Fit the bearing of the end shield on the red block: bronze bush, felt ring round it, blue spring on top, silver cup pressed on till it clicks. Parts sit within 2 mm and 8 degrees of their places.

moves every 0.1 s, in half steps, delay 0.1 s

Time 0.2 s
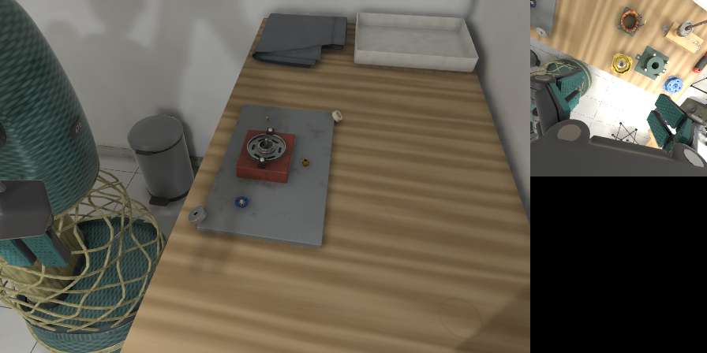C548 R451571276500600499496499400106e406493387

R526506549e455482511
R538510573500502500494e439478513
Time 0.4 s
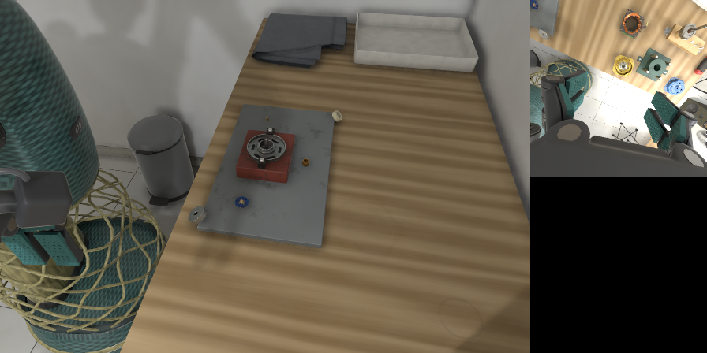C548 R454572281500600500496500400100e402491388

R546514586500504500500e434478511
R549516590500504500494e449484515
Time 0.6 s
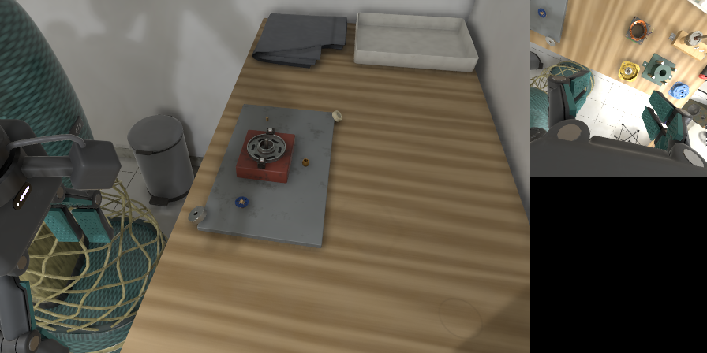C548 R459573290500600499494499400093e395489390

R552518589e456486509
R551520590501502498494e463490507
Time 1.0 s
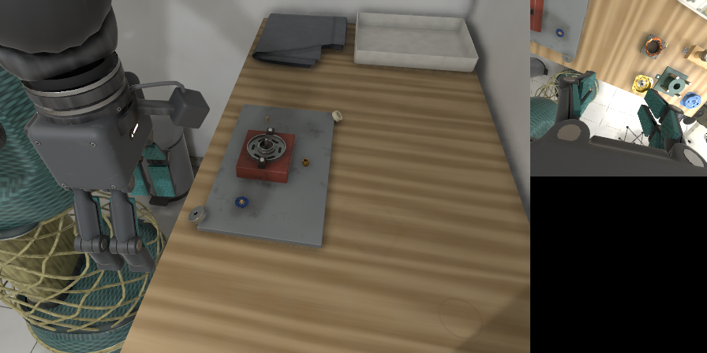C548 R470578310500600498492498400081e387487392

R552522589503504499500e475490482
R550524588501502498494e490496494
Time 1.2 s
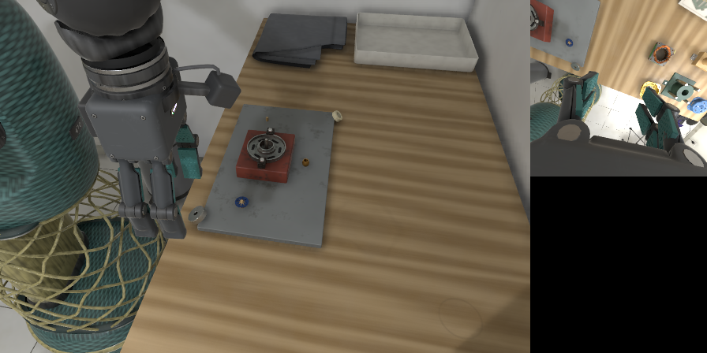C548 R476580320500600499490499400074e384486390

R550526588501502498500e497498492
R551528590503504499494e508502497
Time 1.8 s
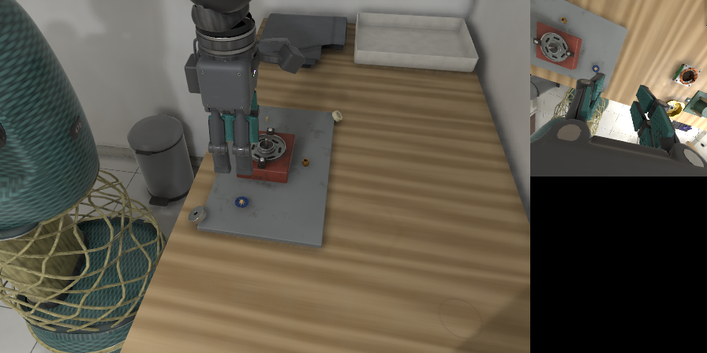C548 R492590349499600499487499401055e388488392

R549538585501504498500e526506493
R547542584503504499493e531506480
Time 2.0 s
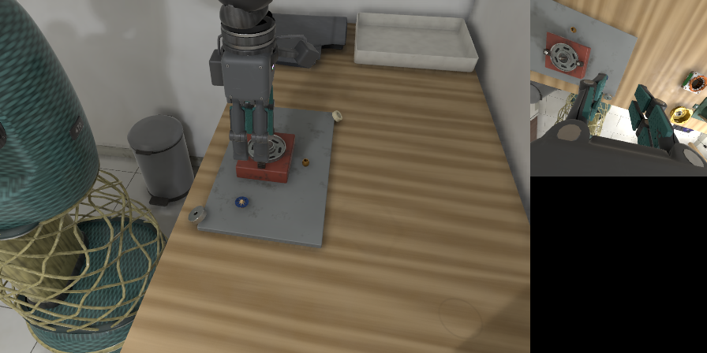C548 R497595359500600499486499401049e391488392

R547546583e537506471
R548548581501504498495e544510476
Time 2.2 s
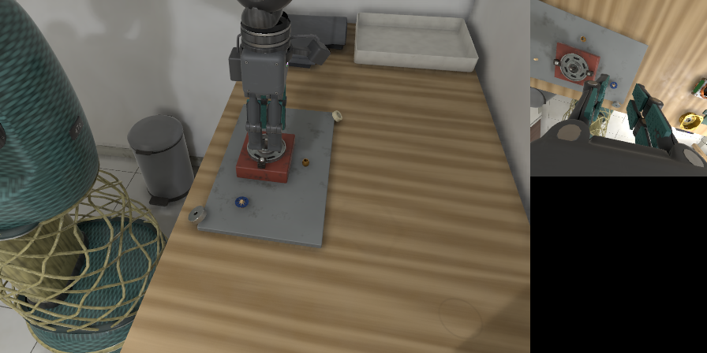C548 R503600368500600499485499401042e396489390

R545552577e549516485
R544556575501502498494e554520482
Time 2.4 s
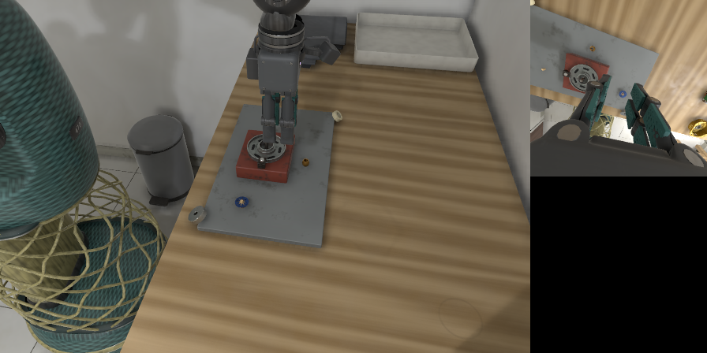C548 R509607379500600499483499401033e401491389

R542564570503504499500e557524490
R539572565e562528490
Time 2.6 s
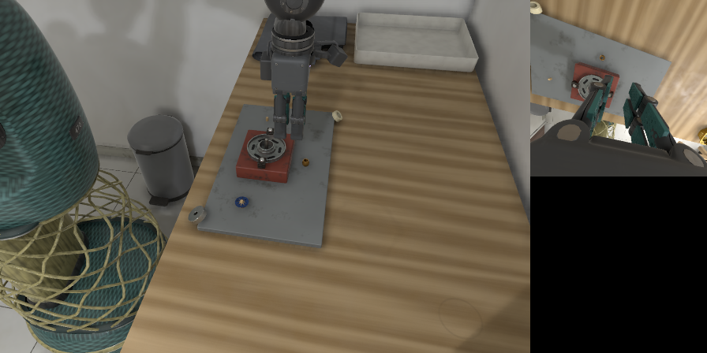C548 R513614387500600500481499402030e407494388

R533580558501504498500e563532497
R527586542e560534512
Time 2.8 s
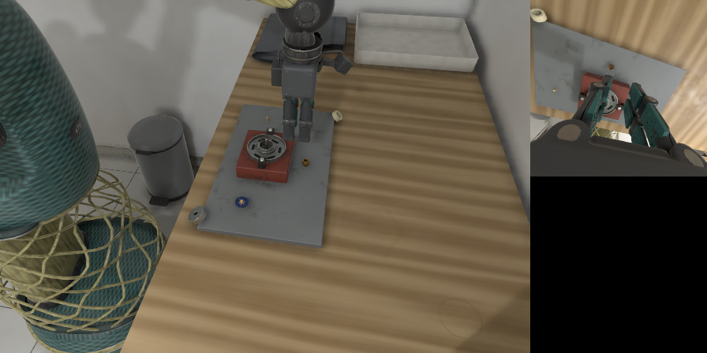C548 R516621392500600499480499402030e414497388

R515578527e549532517
R508556512502502501500e533522509
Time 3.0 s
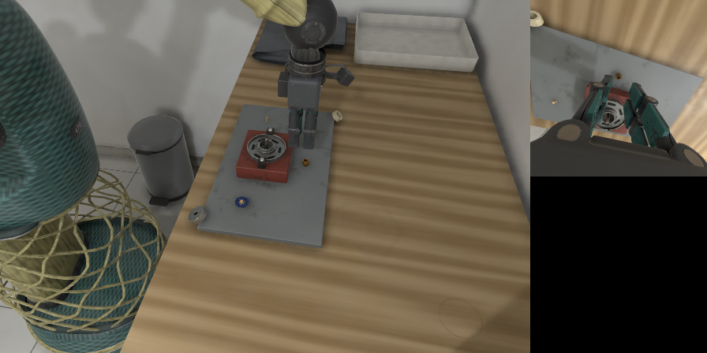C548 R518630395500600499480499402030e420501390

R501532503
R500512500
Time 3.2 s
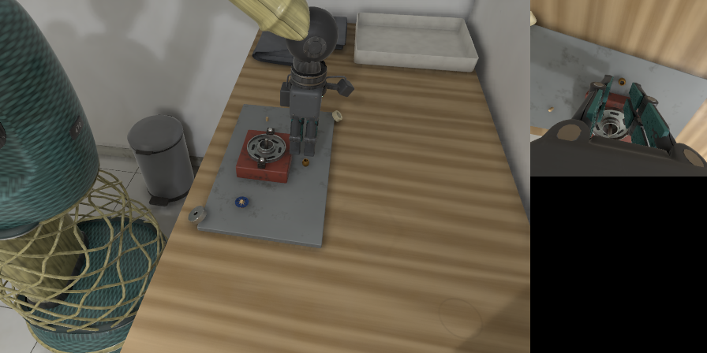C548 R518634396499600500479500402030e422502390

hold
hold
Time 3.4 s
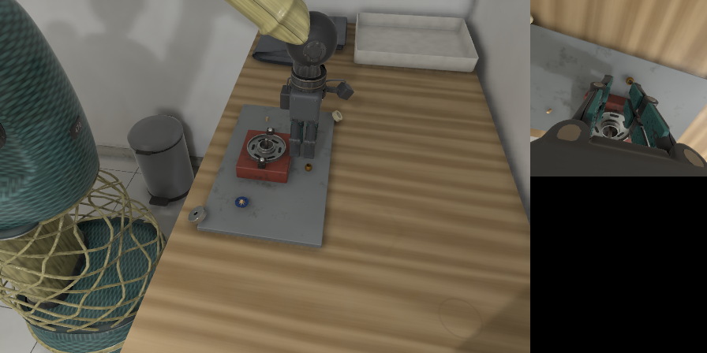C548 R518634396500600500479500402030e422503390

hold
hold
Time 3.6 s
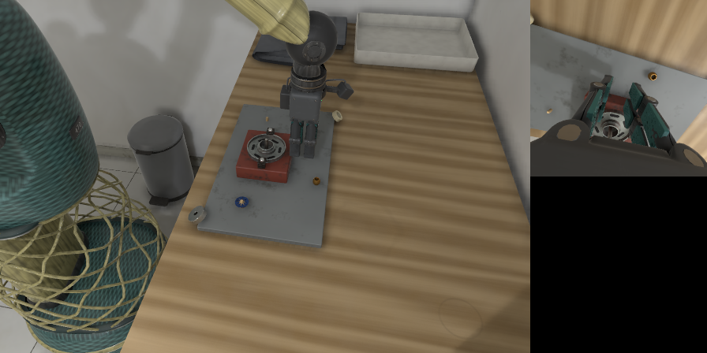C548 R518634396500600500479500402030e422502390

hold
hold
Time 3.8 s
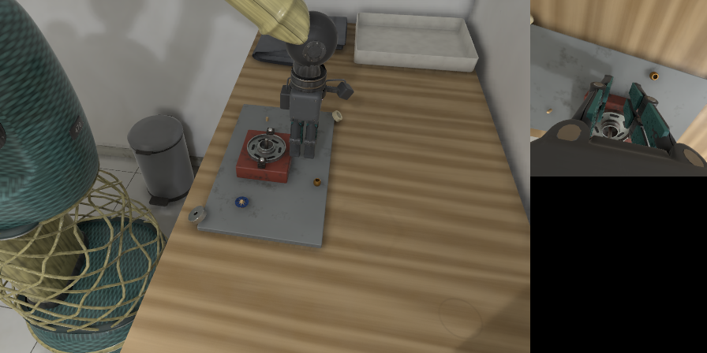C548 R518634396500600500479500402030e422502390

R501496498
R502490494
R505486481
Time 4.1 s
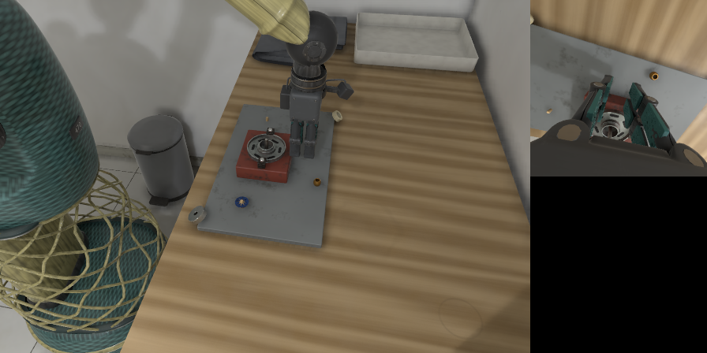C548 R518633395500600500479500402030e422502390

R510486463
R516502446
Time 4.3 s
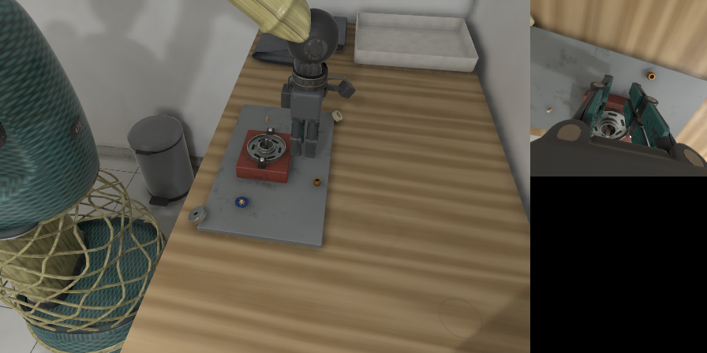C548 R520631391500600500479500402030e422502388

R521518440
R515526455
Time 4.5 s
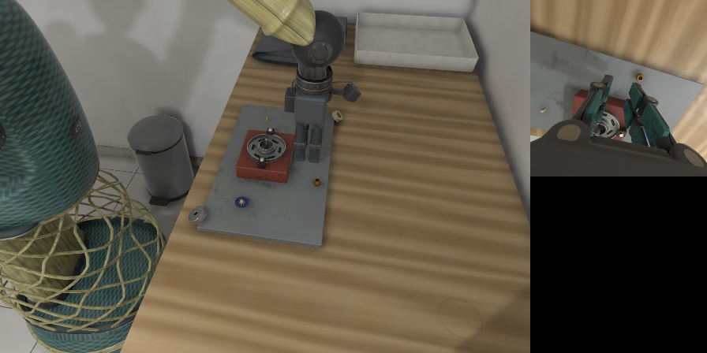C548 R522633385500600500479500402030e425503383

R508522475499500497500
R502512494499500497500
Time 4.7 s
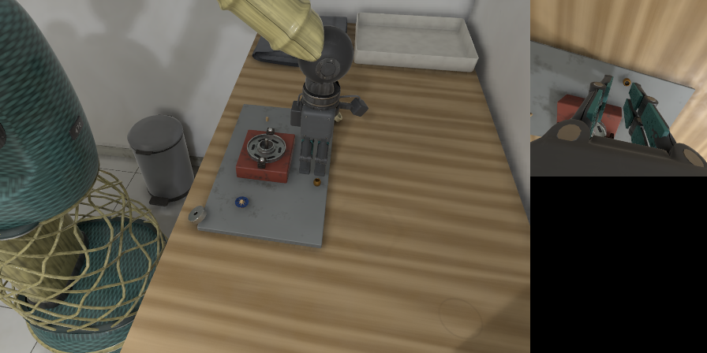C548 R523636381500600500479500402030e427504382

R500504500
hold
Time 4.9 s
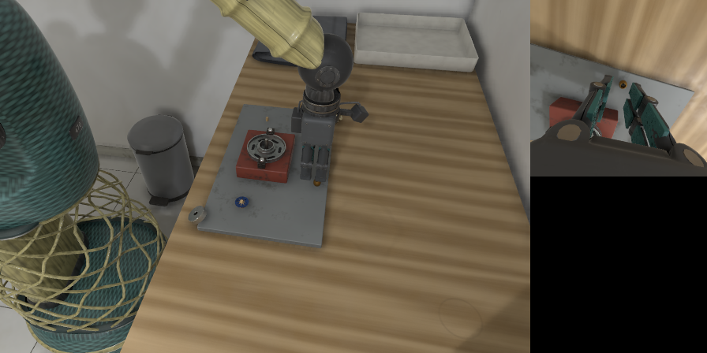C548 R523637381500600500479500402030e427504382

hold
hold
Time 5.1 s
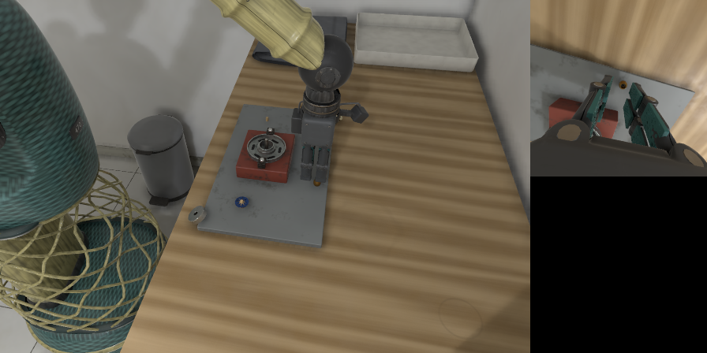C548 R523637381500600500479500402030e427504382

R499498502
hold
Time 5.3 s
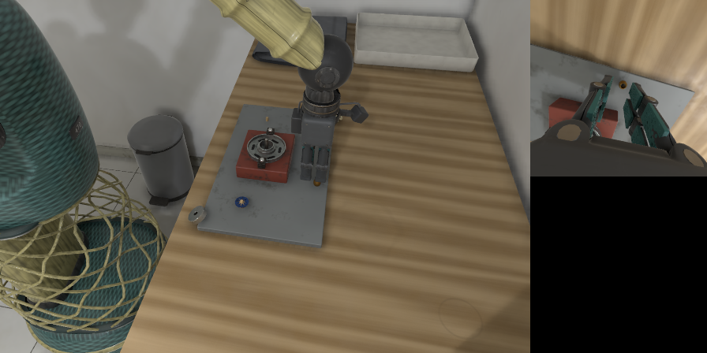C548 R523637381500600500479500402030e427504382

hold
R499498502
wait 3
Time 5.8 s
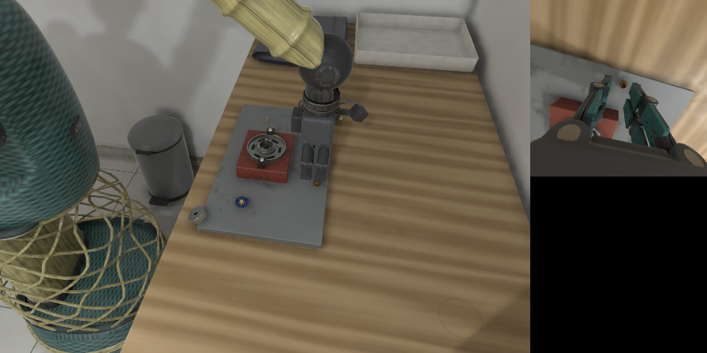C548 R523636382500600500479500402030e427504382

R507510494
R513520488
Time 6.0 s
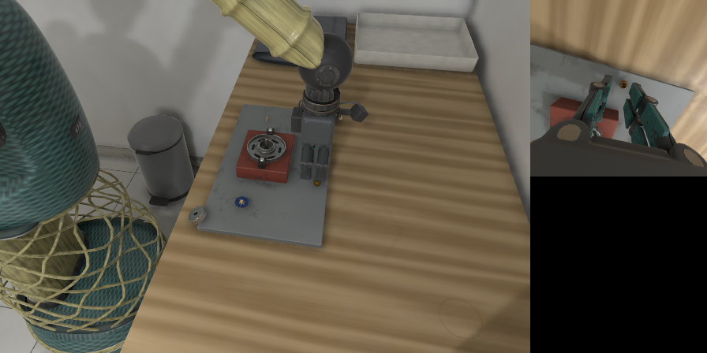C548 R523637381501600500479500402030e428505381

R511528489
R504526495
